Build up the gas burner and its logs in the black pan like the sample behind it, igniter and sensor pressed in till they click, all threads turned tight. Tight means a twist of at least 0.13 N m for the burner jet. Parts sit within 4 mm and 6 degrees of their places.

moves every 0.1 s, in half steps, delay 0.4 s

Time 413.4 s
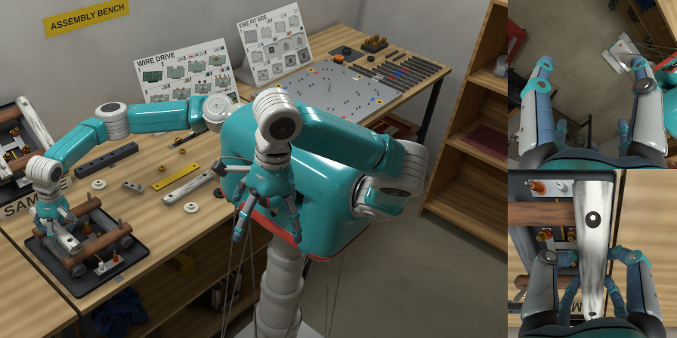C539 R383777517499600500400499496047t500470622i531500622m500531623r470500622e413726583 L518668427499600500426500567126t500573623i573500623m500427623r427500623e580651445

Ri470502486m501469486r529502487
R502502501i470502485m501469485r529502486
R502514501i470502485m501469485r529502486
R502522501i470502485m501469485r529502486
R501518503i470502486m501469486r529502487
R501512503i470502486m501469486r529502487
R502508501i470502485m501469485r529502486
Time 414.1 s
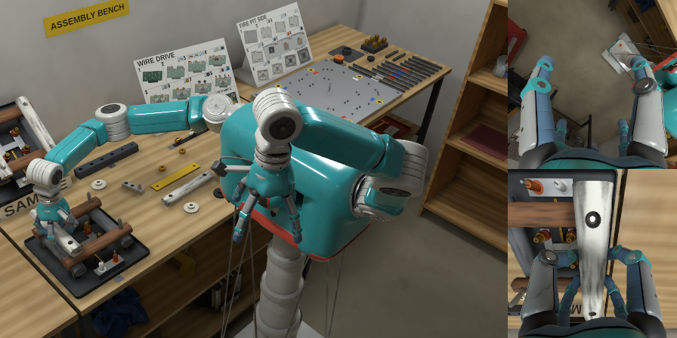C539 R383779517499600500400499496047t500470622i531500622m500531623r470500622e413727583 L518668427499600500426500567126t500573623i573500623m500427623r427500623e580651445

R502504501i470502485m501469485r529502486
Ri470502485m501469485r529502486
Ri470502486m501469486r529502487
Ri470502486m501469486r529503487
Rt500519492i471502486m501471486r528502487
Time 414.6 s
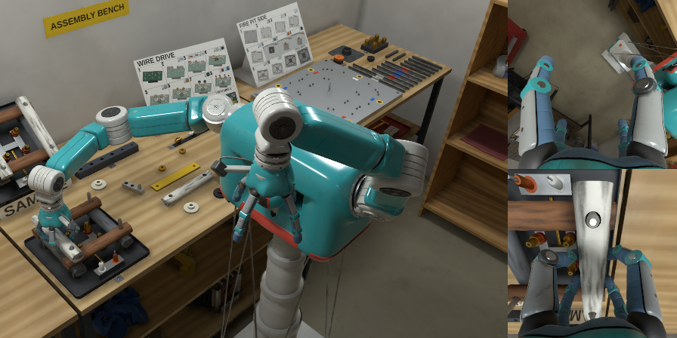C539 R383784517499600500400499496047t500470622i531500622m500531623r470500622e413730583 L518668427499600500426500567126t500573623i573500623m500427623r427500623e580651445

R502496501t500509497i485501495m500485495r514501495
Rt500499500i500500501m500500501r500500501
Rt500498500i501500500m500501500r499500500
Rt500498500i502500500m500502500r498500500
Rt500497499i503500499m500503499r497500499
Rt500495500i505500500m500506500r494500500
Rt500494501i506500500m500506500r494500500
Rt500496501i504500500m500504500
Ri502500500r498500500
hold
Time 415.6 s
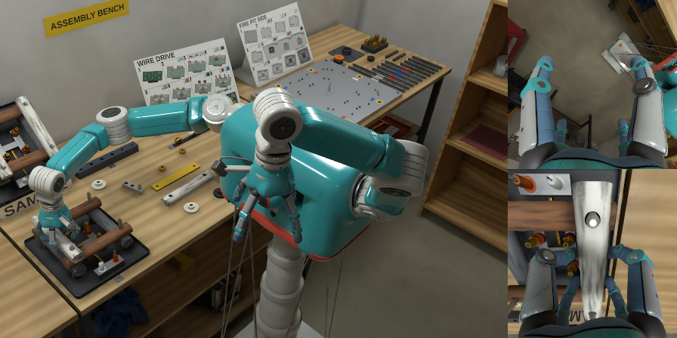C539 R383784517499600500400499496054t500466622i534500623m500534623r466500623e413730583 L518668427499600500426500567126t500573623i573500623m500427623r427500623e580651445

R502486501
R502464501
R509446510500512500500
R520440524500534500500
R533452539498558499500
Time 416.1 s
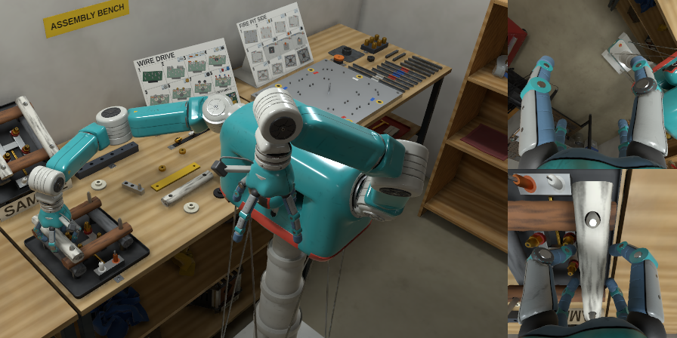C539 R383784517499600500400499496065t500461623i539500623m500539623r461500623e413730583 L518668427499600500426499567126t500573623i573500623m500427623r427500623e580651445

R544470550498576499500
R548486556500584500500
R549494557500588500500
R552500556500588500500
R552506556499588497500
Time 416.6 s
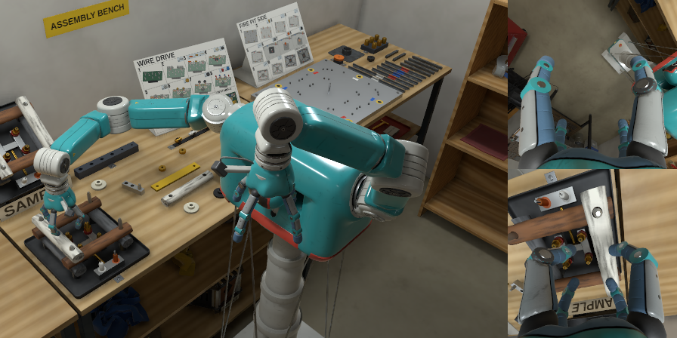C539 R388772523499600500404499528065t500461623i539500623m500539623r461500623e413725590 L518668426499600500426499567126t500573623i573500623m500427623r427500623e580651445

R547514553499584497500
R544524550500578500500
R532530536500560500500
R519532521500534500500
R509524510500514500500
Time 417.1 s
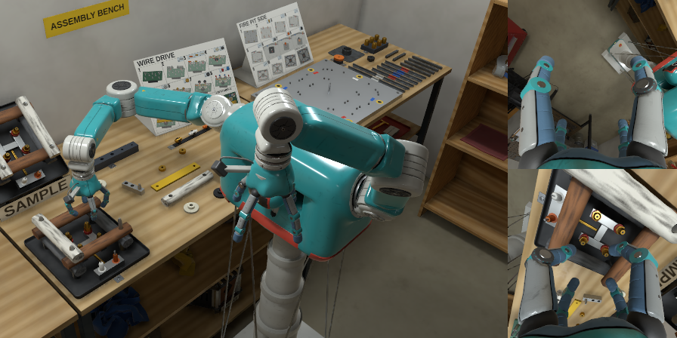C539 R402773538500600500455500589065t500461623i539500623m500540623r461500623e415722608 L519668427499600500426499567126t500573623i573500623m500427623r427500623e580651445

hold
hold
hold
B497500500
B488500500
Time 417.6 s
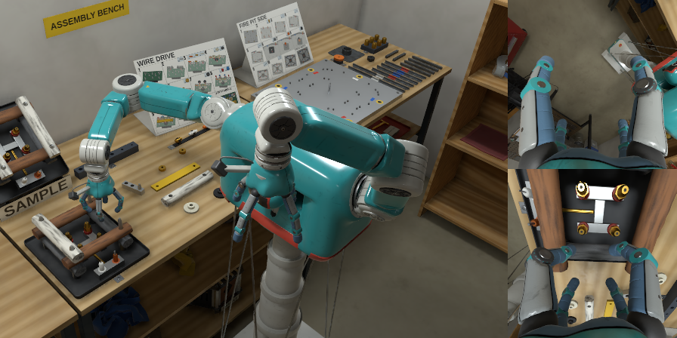C539 R408780545500600500492500600065t500461623i539500623m500540623r461500623e418721617 L518668427499600500426500567126t500573623i573500623m500427623r427500623e580651445

B478500500
B468500500
R504496506500502500500 B458500500
B449500500
R504498502500500500500 B442500500
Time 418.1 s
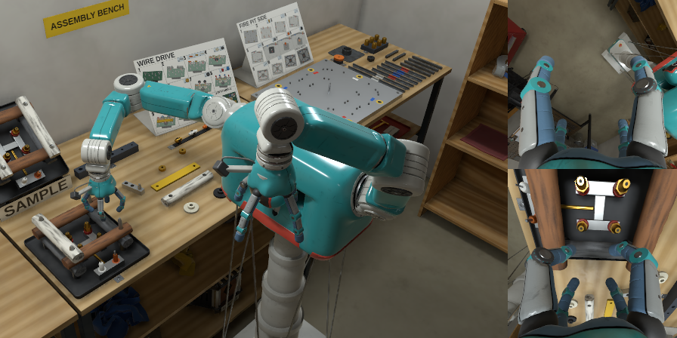C539 R410781547500600500491500600065t500461623i539500623m500540623r461500623e420721619 L520669428499600500426500567126t500573623i573500623m500427623r427500623e581651446

B438500500
B436500500
B435500500
B438500500
B441500500
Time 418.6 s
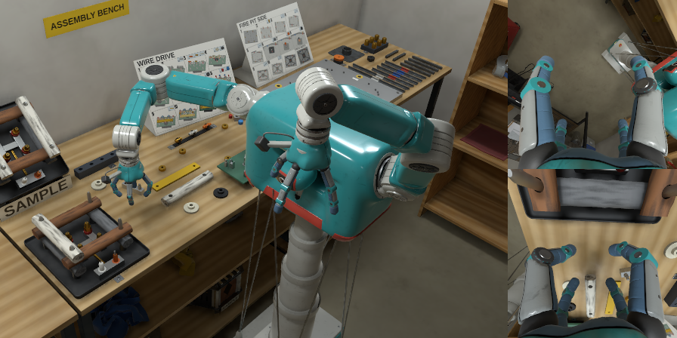C539 R428780568500600500492500600065t500461623i539500623m500540623r461500623e437721637 L539668449499600500426499567126t500573623i573500623m500427623r427500623e598651465

R498498499 B447500500
B455500500
B464500500
B474500500
B485500500
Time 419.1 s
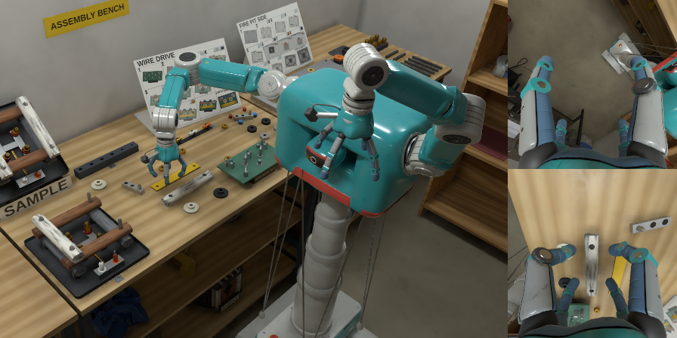C539 R451780593500600500492500600065t500461623i539500623m500540623r461500623e460721662 L562668475499600500426499567126t500573623i573500623m500427623r427500623e621651490

hold
hold
hold
hold
hold
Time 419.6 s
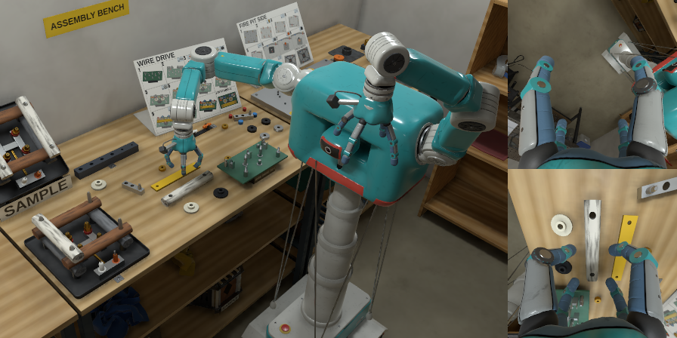C539 R461780604500600500492500600065t500461623i539500623m500540623r461500623e472721675 L573668486499600500426500567126t500573623i573500623m500427623r427500623e633651503

hold
hold
hold
hold
R503512503
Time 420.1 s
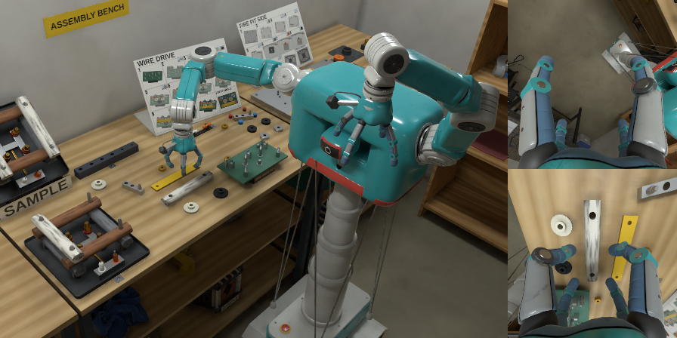C539 R461780604500600500492500600065t500461623i539500623m500540623r461500623e472721675 L572668485499600500426499567126t500573623i573500623m500427623r427500623e633651503

R503530503
R503552503
R503566503500502500500
R505570504
R503568503
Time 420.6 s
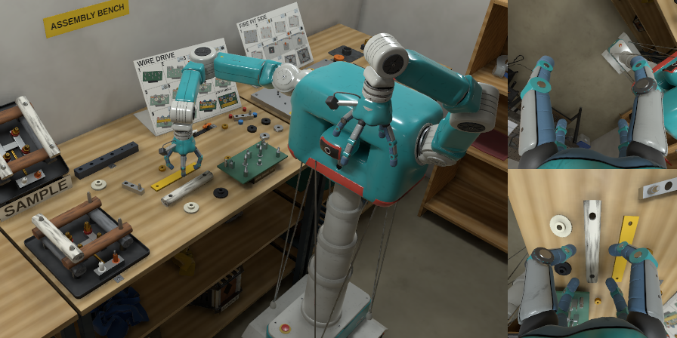C539 R461783604500600500492500600065t500461623i539500623m500540623r461500623e472722675 L572668485499600500426499567126t500573623i573500623m500427623r427500623e633651503

R503554503
R502536501
R502526501
R502520501
hold
